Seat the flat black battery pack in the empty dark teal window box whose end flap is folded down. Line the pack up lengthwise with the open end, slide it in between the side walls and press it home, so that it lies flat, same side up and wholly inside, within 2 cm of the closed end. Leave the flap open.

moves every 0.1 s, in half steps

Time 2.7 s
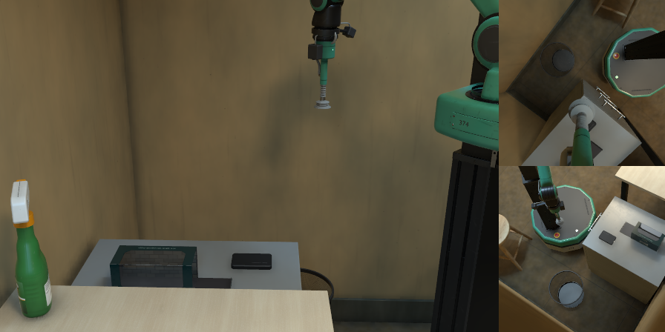C520 R545590610500600501567501426040e586478557

R499498497
R499504497
R499516497e500516500
R501530498e500532500
R501542498e499542502
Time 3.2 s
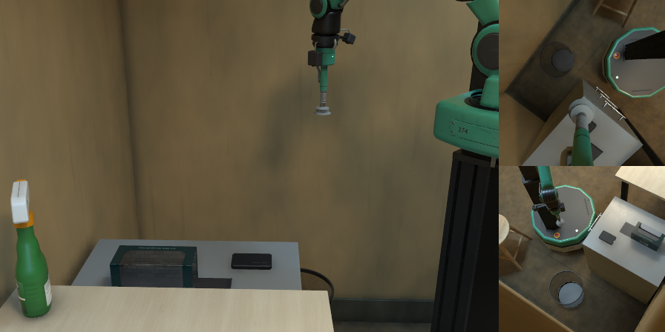C520 R545596610500600501567501426040e585482558

R498548499e498544503
R499544497e499542502
R499540497e500540500
R501538498e501538498
R501536498e501538498
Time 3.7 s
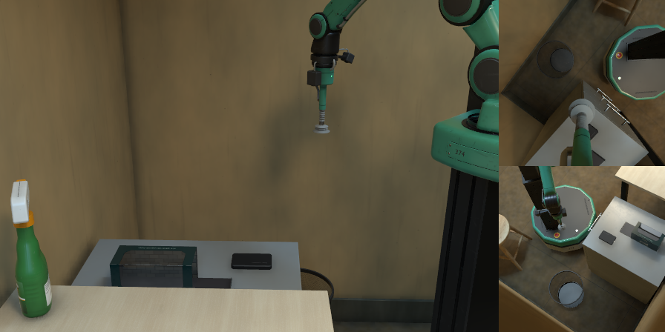C520 R545608611499600501567501426040e585494558

R499536497e501538498
R499538497e501540498
R499530497e502538497
R501516498e503524495
hold
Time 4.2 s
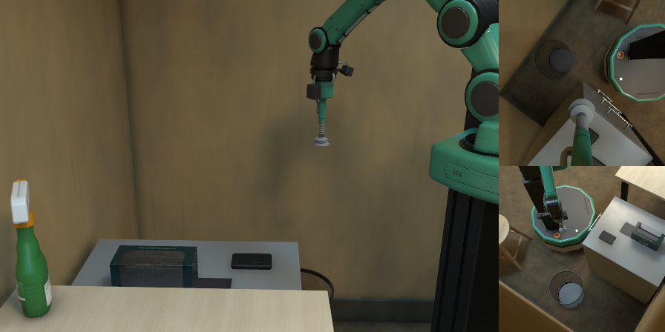C520 R545616610499600501567501426040e586503557

hold
hold
R499500497
hold
R494504491500498500500
R487512484500492500500
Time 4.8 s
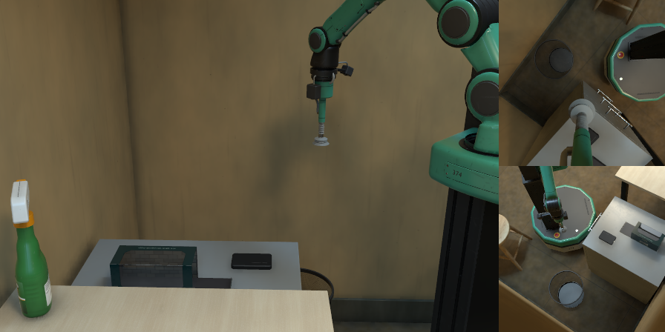C520 R544616610499600501568501427040e585503557

R475522472500486500500
R463534459500480500500
R453544447500474500500
R448550441500470500500
R447554439500470500500
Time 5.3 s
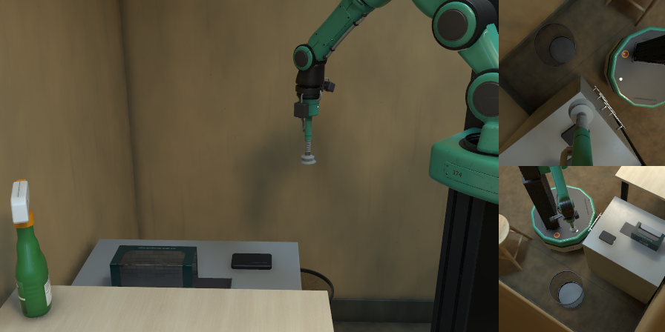C520 R535625600500600500580500440040e577508555

R447556439500470500500
R448556441501470503500
R449558443501470503500
R451562444499470502500
R451564444500472500500
